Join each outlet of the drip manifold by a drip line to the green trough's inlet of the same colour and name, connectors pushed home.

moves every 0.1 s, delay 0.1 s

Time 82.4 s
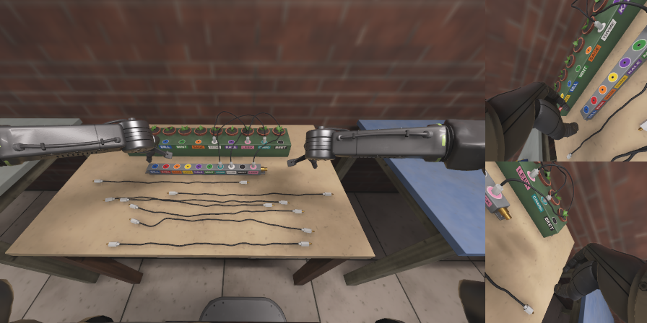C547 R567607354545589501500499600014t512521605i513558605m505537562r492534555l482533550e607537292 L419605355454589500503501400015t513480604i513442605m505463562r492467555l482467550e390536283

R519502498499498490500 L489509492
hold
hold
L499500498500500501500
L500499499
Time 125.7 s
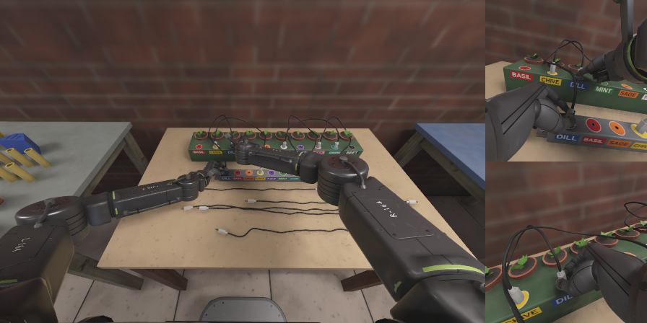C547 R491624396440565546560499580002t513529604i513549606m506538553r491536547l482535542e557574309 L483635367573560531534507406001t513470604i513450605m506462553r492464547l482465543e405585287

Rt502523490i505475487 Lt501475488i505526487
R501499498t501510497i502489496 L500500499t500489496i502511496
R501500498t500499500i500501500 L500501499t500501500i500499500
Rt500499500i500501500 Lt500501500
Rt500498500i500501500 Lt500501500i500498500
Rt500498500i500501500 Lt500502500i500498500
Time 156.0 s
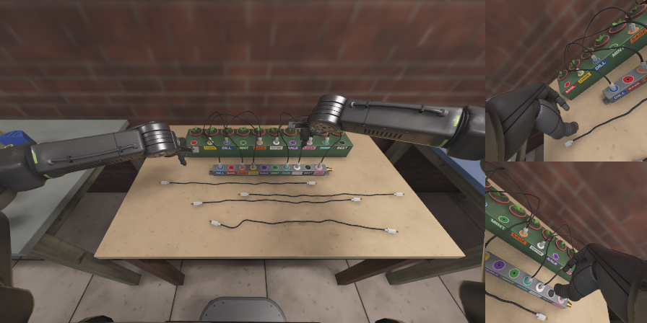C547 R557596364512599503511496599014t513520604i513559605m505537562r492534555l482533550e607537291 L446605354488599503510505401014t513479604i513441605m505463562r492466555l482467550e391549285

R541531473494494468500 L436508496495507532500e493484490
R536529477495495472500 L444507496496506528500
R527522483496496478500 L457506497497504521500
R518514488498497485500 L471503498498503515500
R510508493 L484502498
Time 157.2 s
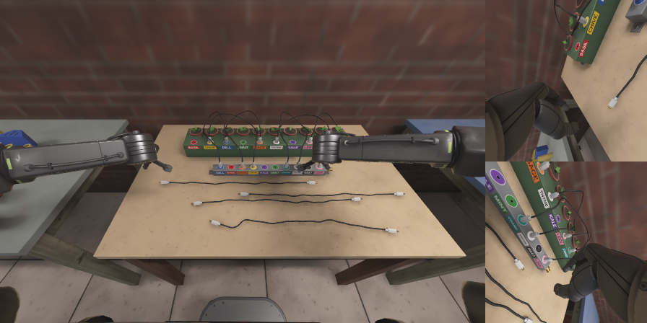C547 R575608353553585499502500600014t513520604i513559605m505537562r492534555l482533550e609539290 L419608353447585500499500400014t513479604i513441605m505463562r492466555l482467550e387545281

R500515502500500497500e491504510 L501515503500500503500
R500529506499501494500 L501529506500500506500
R499542509499501492500 L501542509500499508500
R499552511499500490500 L502552510500499510500
R498556511500500489500e467532526 L503556511501500511500e530528530
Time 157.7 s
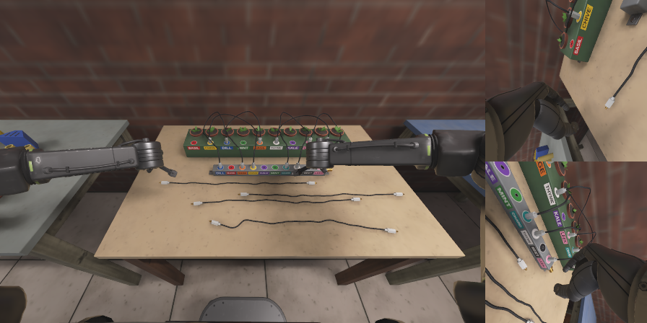C547 R575616355557582498503500600014t513520604i513559605m505537562r492534555l482533550e605543295 L418616355443582500500500400014t513479604i513441605m505463562r492466555l482467550e391548286

R499557511500500489500e466535524 L503557511501500512500e533530529
R499552509500500489500e467534520 L503552510501500511500e532528525
R499541507500500492500e473529514 L502541508501500509500
R499529504500500494500e480522509 L502528505
R499516502e488513505 L501516502
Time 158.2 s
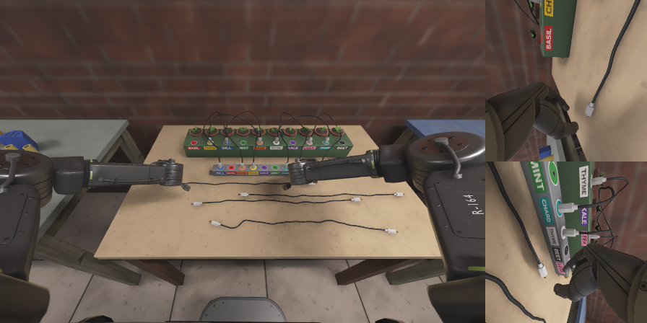C547 R575637359569573497503501600014t513520604i513559605m505537562r492534555l482533550e592555303 L419637359431573499501500400014t513479604i513441605m505463562r492466555l482467550e402559296

Re493507503
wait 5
R501499499
R501500499
hold
hold
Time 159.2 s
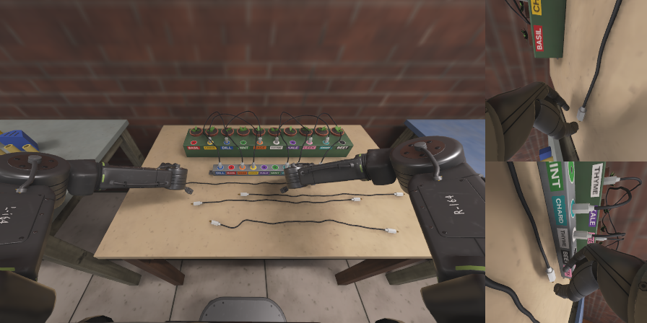C547 R575641360571571497503501600014t513520604i513559605m505537562r492534555l482533550e589558304 L419641360430571500501500400014t513479604i513441605m505463562r492466555l482467550e404562297

hold
R500504498501499500500 L500504498500501501500
R499509498 L500509498
R500512498501499500500 L501512498
R500512498 L501512499
R500511499 L500511499
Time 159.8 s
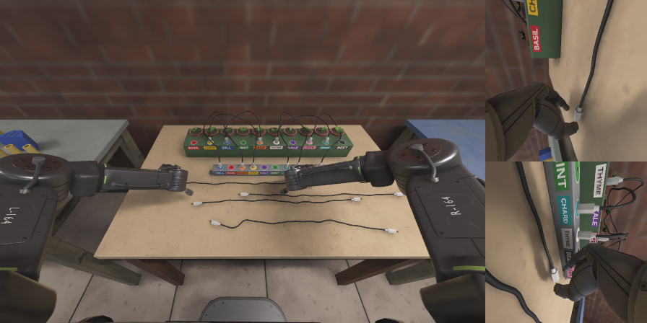C547 R574644360571571498502500600014t513520604i513559605m505537562r492534555l482533550e589560305 L419643359429570500500500400014t513479604i513441605m505463562r492466555l482467550e405564298

R500509499 L500509499
R500506499
hold
hold
hold
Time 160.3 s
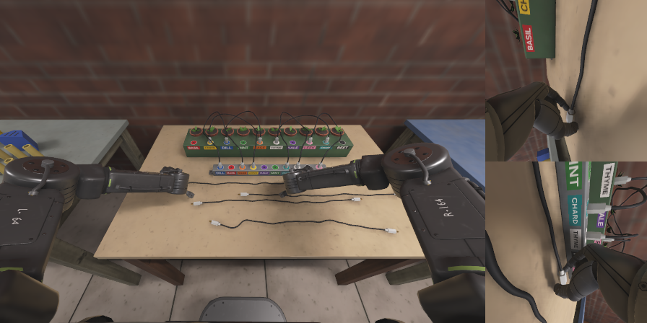C547 R574646360571571499502500600014t513520604i513559605m505537562r492534555l482533550e588562305 L419646360429570500500500400014t513479604i513441605m505463562r492466555l482467550e406565298

Rt500502500i500497500 L501501499t500498500i500501500
R500501499t500504500i500495500 Lt500496500i500504500
R500500499 L500501499
R500499499t500504500i500495500 L500501499t500496500i500504500
Ri501494500 Lt500496500i500504500
R501500499t500503500i501494500 L500500499i500504500
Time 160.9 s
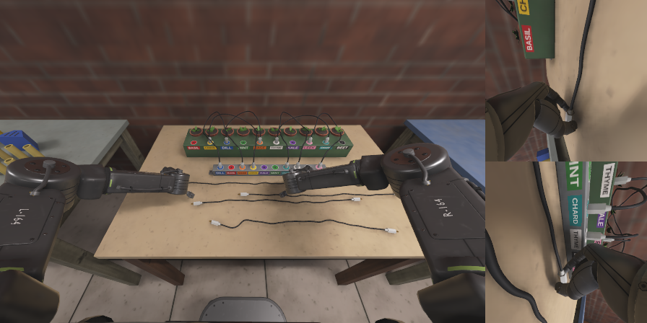C547 R574647360571571499502500600009t512524604i512555606m505537562r492534555l482533550e588562305 L419647360429570500500500400009t512476604i513445605m505463562r492466555l482467550e406566298

Rt500503501i501493500 L500500499499500500500t501496500i501505500
Rt500501500 Lt501496500i501506500
Rt501508497i502489496m500500499r500500499 Lt501496500i501507500
Rt502517493i504481491m500500497r500500498l500500498 Lt501496499i501507498
Rt503524490i505475487r500500497 Lt502487495i503516494m500500498r500500498l500500499
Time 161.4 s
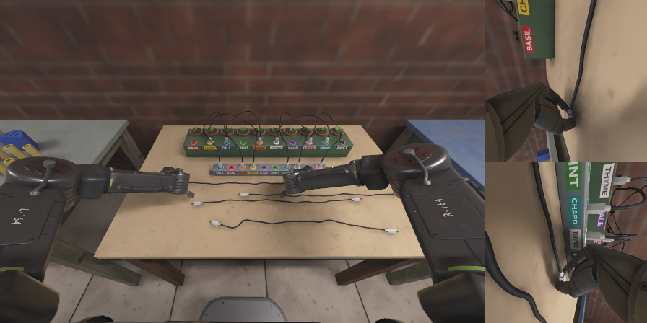C547 R574646360571571499502500600005t512526604i513550606m505537562r492534555l482533550e588562305 L419647360429570500500500400004t512472605i513447607m505463562r492466555l482467550e407566298

Rm500500497l501500498 Lt503478490i505523489m500500497l500500498
Rm500500497r500500498l501500498 Lt503476489i505524489r500500498
Rt504523490r500500498 Lt503476489m500500497r500500498l501500498
Ri504478489m500500497r500500498l500500498 Lr500500498l501500498
Rr500500498l500500498 Lm500500497r500500498
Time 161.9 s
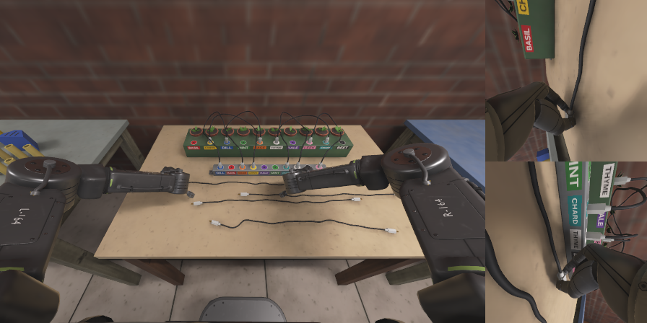C547 R574646360571571499502500600002t512527604i514548605m505537557r492533552l483533547e588562305 L419647360429570500500500400001t513470604i513450605m505463559r492466553l482467548e407566298

R500497499 L500498499r500500498l500500498
R499493499m500500498r500501498l500500498 L501493499
R497483499501500501500t503520492i503481491m500500498l500501498 L504483499500499499500m500500498r500500498l500500498
R495471499501501503500t503513496i502488496m500500498r500501498e504481501 L508471499501498498500t501484494i503517494m500500498r500500498
R492460499502504507500t502510497i500491497m500501498 L516459499503496493500t500490497i502511497m500500498r500499498l500499498
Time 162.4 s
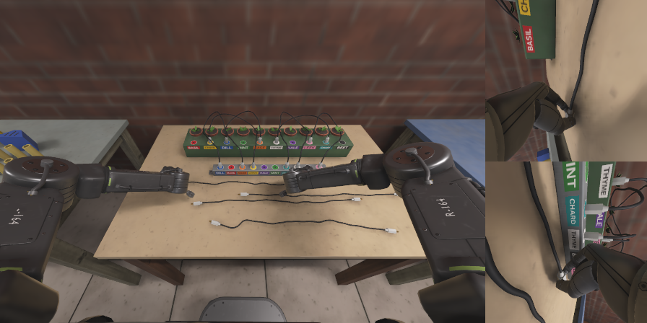C547 R574645360571571499502500600002t513528604i514548605m505537554r492534549l482533544e589561304 L419645359429570500500499400001t513470604i513450605m505463556r492466550l482467545e406565297

R489452499504508512500i500490496r499501499l500501499 L524451499504492488500i502511496m500500498e496476501
R487448499506511518500 L532447499506488482500e501467505
R486446499508514523500t501512496i502489496r499501499e517468491 L540446499507485477500t501486495i502513495r499499499l500499499e505461508
R485446499509517526500t501515495i502487495r500501499e515462490 L545446499508483474500t502482493i503515494e508458507
R485446499509518528500t502517494i503484494e513461489 L547446499508481472500t502480492i503517493r500499499e509461506
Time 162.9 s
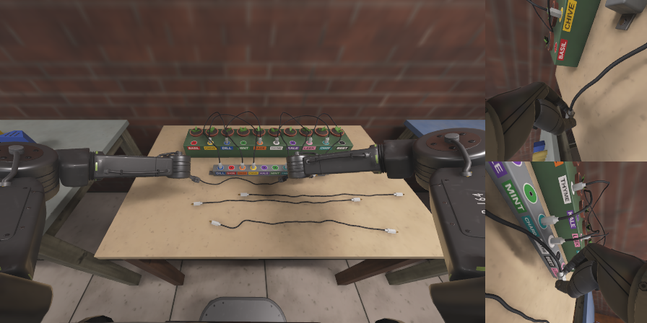C547 R569628360557582497513495599004t514527604i514548605m505538552r491535547l482535543e595551302 L430628360443582497512505401002t512472604i513450605m506463553r492465548l482466543e404554298

R484448500509518529500t502520492i503482492r500501500e513463487 L549447501509481471500t502478491i503519491e512460506
R483450502510517530500t502521491i503480490e513468485 L550450504510482470500t503477490i503522490m500499499e515459506
R482454505512515531500t502519493i500481492e515477485 L553454510512485469500t503479491i503519491e521457506
R481458508514513531500t503511497i499489496e516487485 L556457516513487469500t502486495i502512496e522466506
R481462511516511531500t502510497i501491497e517496485 L559460522515489469500t502489496i502509497e521480508
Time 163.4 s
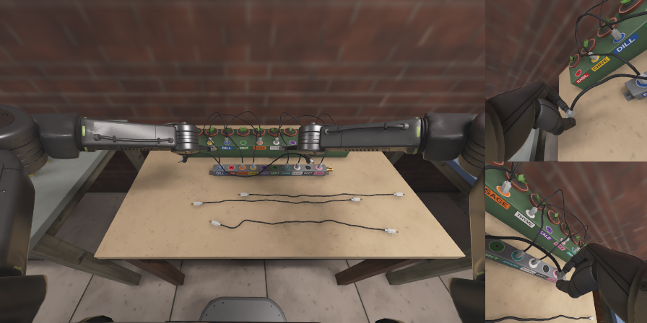C547 R562608361520598500538492592003t513528604i514548605m505538552r491536547l482535542e601536297 L450609361480598500538508408002t512471604i513450605m506462552r492464547l482465542e409538300

R480465513517509531500e516502487 L561463525516490469500t502487496i502511496e520493509
R479467515517509530500 L562465527517491469500t501485495i502514495e520502511
R478467515518509530500t501512496i502489496 L562466529517491468500t502483493i503517493e522506512
R478468515518509531500t500511497i502490497e511514493 L562467529518491468500t502480492i503519492e524510513
R478468514518508531500t500513496i502487495 L562468529518492468500t502478491i503521491
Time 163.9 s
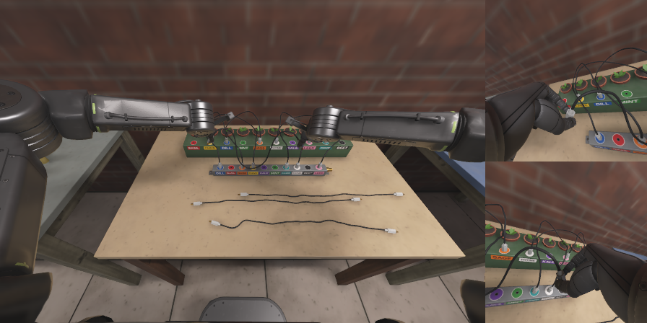C547 R552594367480595522554492584003t515527604i513549605m505538552r491536547l482535542e606536292 L475594372520596521554507416002t513471604i514450605m506462552r492464547l482465542e417533304

R480470514517508529500t500515495i502485494 L560469527517492470500t503476489i502523489
R481473512516507527500t501518493i503482492 L555472525516493472500
R484478510513506522500t501520492i504480491 L545478520513494477500
R487484507510505517500t501522491i504479490 L533484515510495483500
R491489504507503510500t501520492i504481491 L520490509507497489500
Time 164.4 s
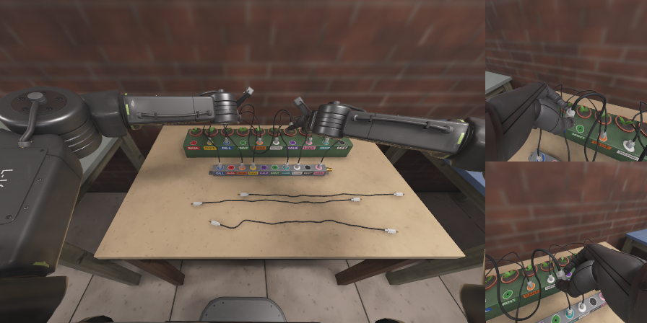C547 R543582373450574545565498576003t514528604i513548605m505538552r491536547l482535542e609542290 L499582384550575544564501424001t512470604i514450605m506462552r492464547l482465542e428538309

Rt500512496i502488496
Rt500510497i502490497 Lt504480492i503520492
R498499499501500501500 Lt503488495i501513495
R499499499t499510497i502489496 L499499499t503490497i502510497
Lt501490497
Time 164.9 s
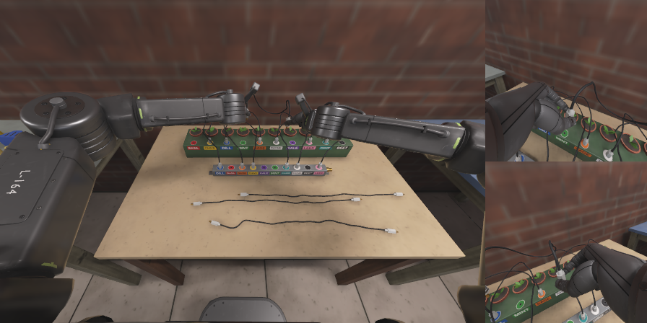C547 R541580375445567550567499574003t514528604i514549606m505538552r491536547l482535542e609543290 L505579387556567549567500425002t514470604i513449605m506462552r492464547l482465542e431541310

hold
Lt499489496
hold
R498499498
hold
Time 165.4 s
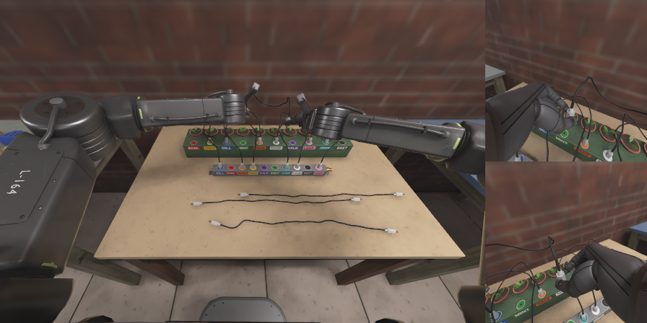C547 R541580375444566550567500574003t514527604i514549606m505538552r491536547l482535542e609543290 L505579387556567549567500425002t515470604i513449606m506462552r492464547l482465542e431541310

L498499498
hold
hold
hold
Lt498490496i501512496
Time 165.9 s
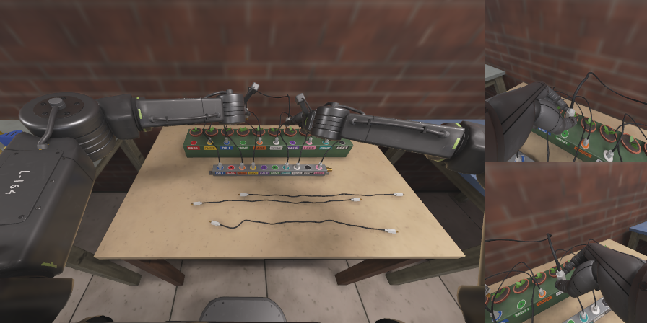C547 R541580375444566550567500574003t514527604i514549606m505538552r491536547l482535542e609543290 L504579387556567549567500425002t515470604i513449606m506462552r492464547l482465542e431541310

hold
B505501501
B514503502
L499501501 B521504503
B520504503
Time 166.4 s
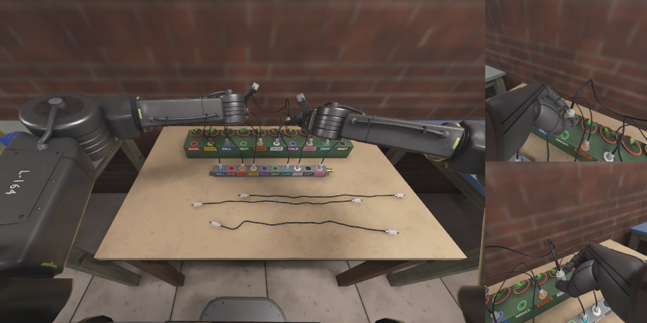C547 R541579375444566551567499574003t514527604i514549606m505538552r491536547l482535542e609544292 L504578387556567550567500425002t513471604i513449605m506462552r492464547l482465542e430541312

B511503502
hold
hold
hold
hold
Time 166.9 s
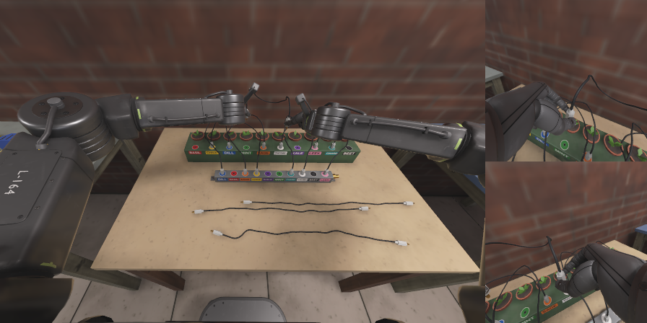C547 R541579374445566550567499574003t514527604i514549606m505538552r491536547l482535542e610543289 L505579386556567549566500425002t513471604i513449605m506462552r492464547l482465542e430540310

hold
hold
hold
hold
hold
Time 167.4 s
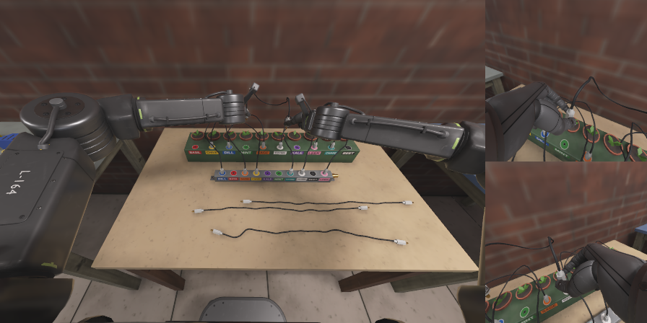C547 R541580375445566550567500574003t514527604i514549606m505538552r491536547l482535542e609543290 L504579387556567549567500425002t513471604i513449605m506462552r492464547l482465542e431541310

hold
hold
hold
hold
hold
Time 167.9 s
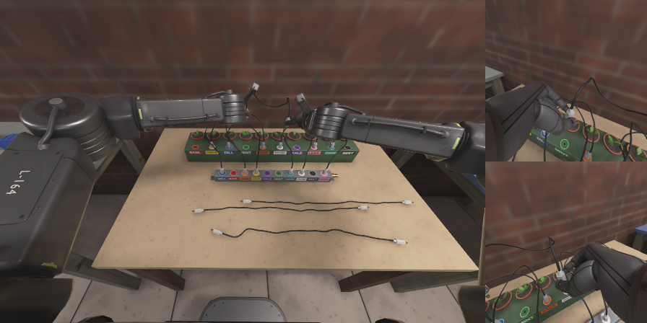C547 R541580375444566550567500574003t514527604i514549606m505538552r491536547l482535542e609543290 L504579387556567549567500425002t513471604i513449605m506462552r492464547l482465542e431541310

hold
hold
L499499499
hold
hold
Re500509501
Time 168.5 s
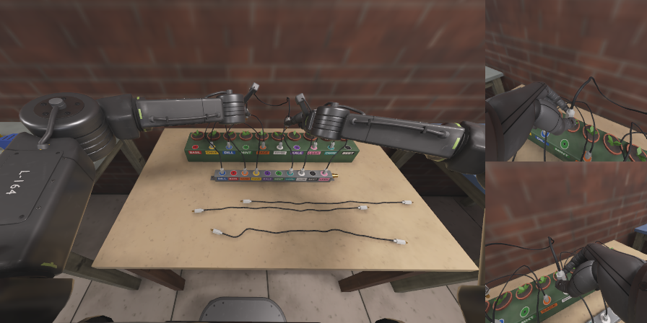C547 R541580375445566550567500574003t514527604i514549606m505538552r491536547l482535542e609543290 L504579387556567549567500425002t513471604i513449605m506462552r492464547l482465542e431541310

Re501523501
Re501536500 Le501500500
R499499499e499544500
Re497548499
Rt498511496i501490496e494548499
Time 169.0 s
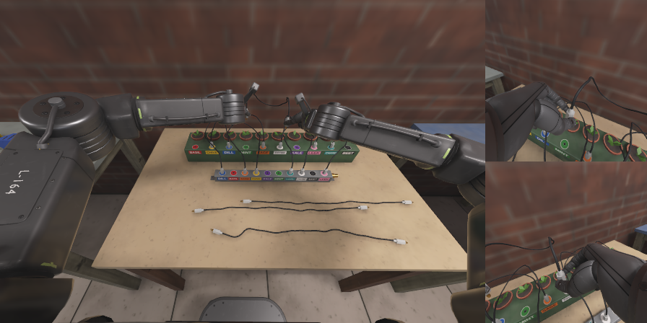C547 R540579375445566550567500575003t514527604i514549606m505538552r491536547l482535542e610552290 L504579387556567549567500425002t513471604i513449605m506462552r492464547l482465542e431541310

Rt499514495i502488495e491549498
Rt499512496i502489496e487550498
Rt500510497i502490497e483551498
Rt501513495i502487495e478552498
R501505497501502500500t501515494i502485494 L499504500
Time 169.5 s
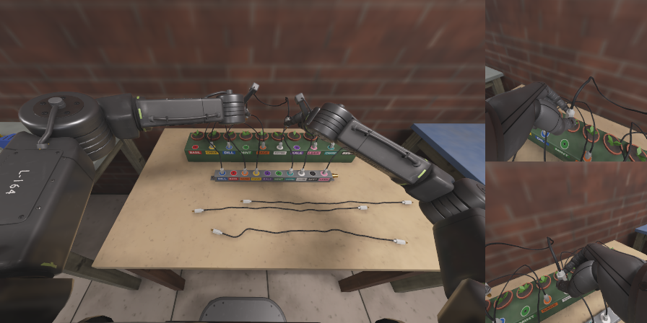C547 R540579375444567550566500575003t512528604i514549606m505538552r491536547l482535542e606571289 L504579387556567549567500425002t513471604i513449605m506462552r492464547l482465542e431540310

R501514495501505500500t501518493i503482492 L499511502501500500500
R500530492502509500500t502520492i504480491 L500524507503500500500
R499546488503514499500t500512496i502487496 L500538511505500500500
R498560485504517499500t501510497i502490497e492523491 L500550515505500500500e513533504
R497566483504519499500e475551479 L500555516506500500500t499488496i503513495e515539503
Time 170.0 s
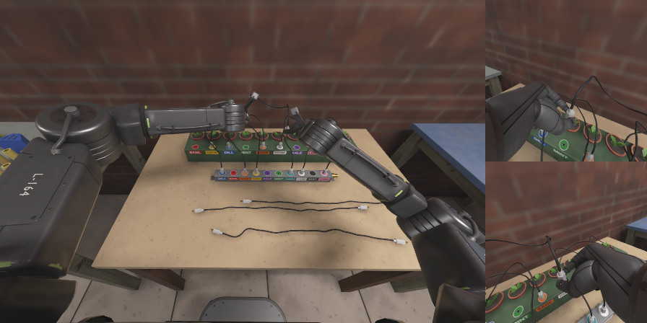C547 R541592372452566558576498565003t512528604i513549606m505538552r491536547l482535542e601587286 L504589390556565552566502425002t513471604i513449605m506462552r492464547l482465542e433548311

R497567483505520499500e460567469 L500556515506500500500t499486495i503515494e515545501
R499568482504520499500t501511496i502488495e453570463 L499554512t500483494i503518493e514549498
R500565485503517499500t501514495i502486494e456558463 L499550508504500500500t501481493i502519492e513549496
R500560489t501516494i502484493e462545465 L499545503t503478491i504521490e511545493
R500551493501506500500t502519492i503482492e467535470 L499539501t504477490i502523489e509540492
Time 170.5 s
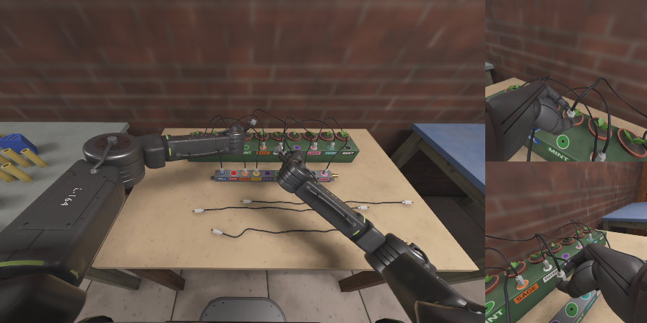C547 R541618367467563571589494546003t513528604i513549605m505538552r491536547l482535542e586610273 L505610396556562555566507425000t509469603i519451605m506462552r492464547l482465542e438565311

R500542496t502521491i504480491e473526475 L499532499t507478490e509532493
R500532497t502523490i504478489e480517482 L499524499t508484494i502516493e507524494
R500522498t501516494i503484493 L499516499t505489497i502511496e505518495
R500512499500501499500t501509497i502490497 L500509499e505512497
R500505499 Le503507498
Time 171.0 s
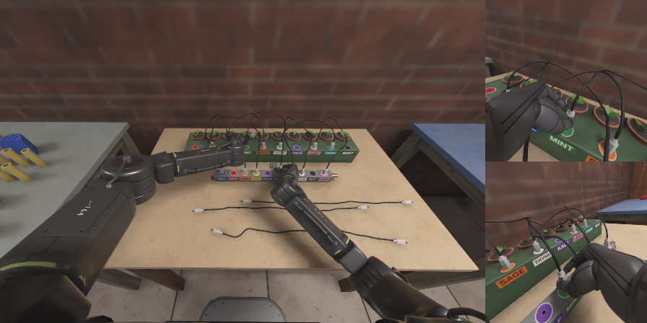C547 R541631367469562572590494544002t512528604i513549605m505538552r491536547l482535542e580616266 L505620396555562556566507426002t512471604i514450605m506462552r492464547l482465542e440574309

Rt501510497
hold
hold
hold
R499500500 L499500499497499500500
R498501500 L499500499494499499500
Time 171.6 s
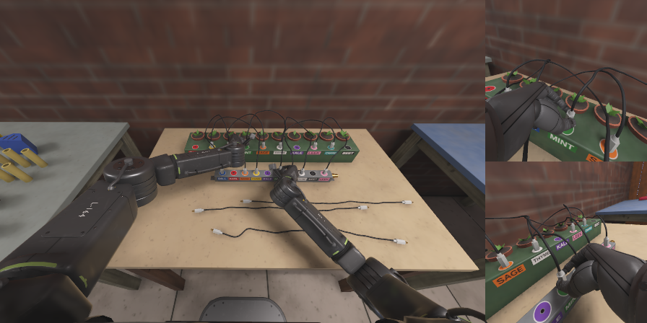C547 R541631367470563572590493543003t513528604i514549606m505538552r491536547l482535542e579617265 L505620396555562556566507426003t512472604i514450605m506462552r492464547l482465542e440575308

L499499499492500498500
R499501499 L499499499492500498500
R499502499 L499498499
R500503499 L499498499497500499500
R500504499
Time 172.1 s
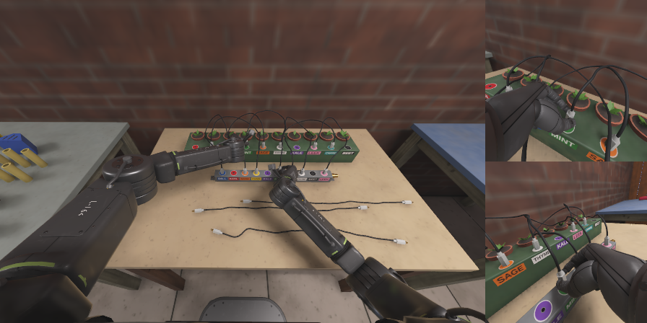C547 R541632367470563572590494543003t513528604i514549606m505538552r491536547l482535542e578617265 L505621396556566550567499426003t512472604i514450605m506462552r492464547l482465542e440574309

R501504499
R500503499
hold
R500501499
L500500499
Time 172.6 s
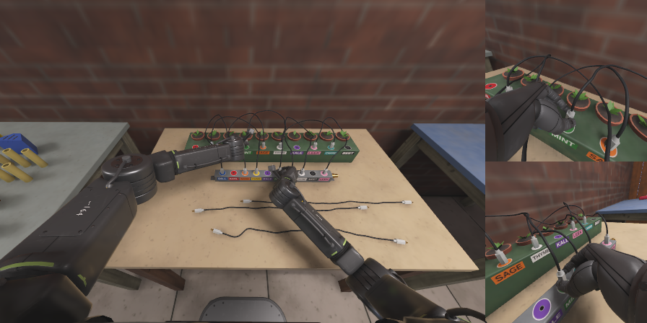C547 R541634367470563572590493543003t513528604i514549606m505538552r491536547l482535542e578617265 L504620396557566550567498426003t512472604i514450605m506462552r492464547l482465542e440574309

Rt502510497
hold
hold
hold
L500500498
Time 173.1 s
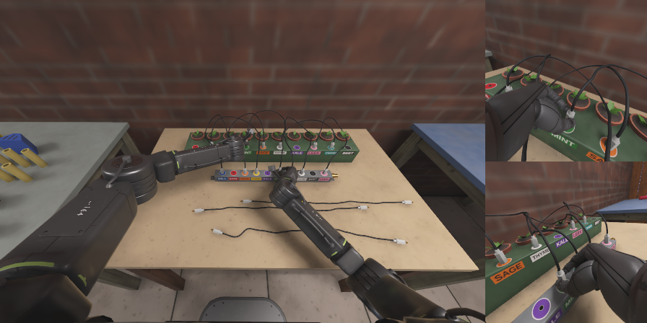C547 R541634367470563572590493543003t514528604i514549606m505538552r491536547l482535542e578617265 L504621396557566550567498426003t512472604i514450605m506462552r492464547l482465542e440574309

L500501498
L500502498
L500504499
L500504500
L500504500
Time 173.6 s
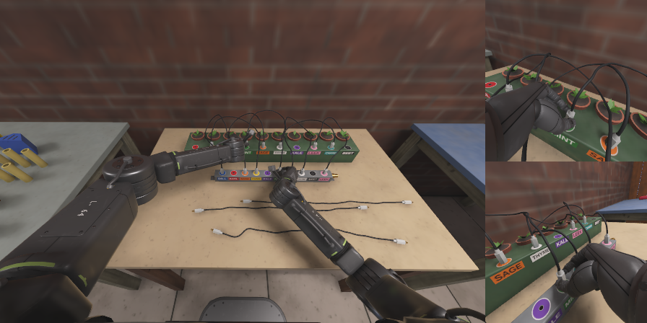C547 R541634367470563572590493543003t514528604i514549606m505538552r491536547l482535542e578617265 L505622396557566550567498426003t512472604i514450605m506462552r492464547l482465542e440574309

hold
hold
Lt502485495i502514495
Lt502483494i503516494
Lt502480492i503518492
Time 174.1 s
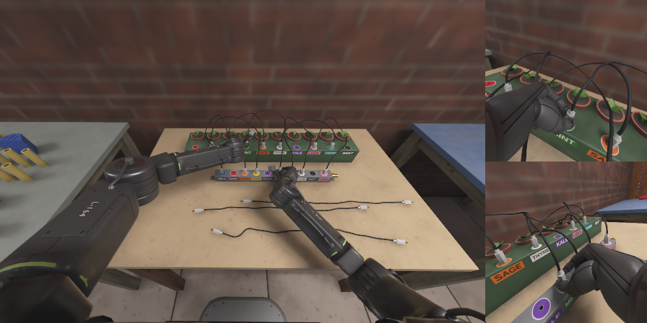C547 R541634367470563572590493543003t514528604i514549606m505538552r491536547l482535542e578617265 L505622396557566550567499426002t513471604i513450605m506462552r492464547l482465542e441575309

Lt502478491i503521491
Lt501486495i500513495
Rt500512496i501488495 L499500500
R499501499t500513496i501487495 L499501500t502482493i502517493
R499502499 L499503500t503479491i503521491
